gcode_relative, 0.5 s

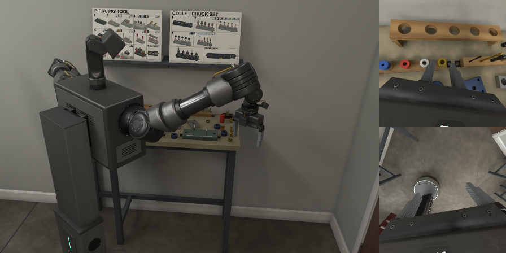R 453 -443 317, 0 0 -100, 0 -100 0, 110. L 565 607 70, 62 26 -74, 39 -92 0, 35. Base. Camera -646 -1126 1032, 65 60 -46, 68 -73 1

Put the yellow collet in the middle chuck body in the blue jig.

T2 G91 G1 X16.1 Y6.7 Z-19.9 A0.2 B0.1 C0.0 S34.8
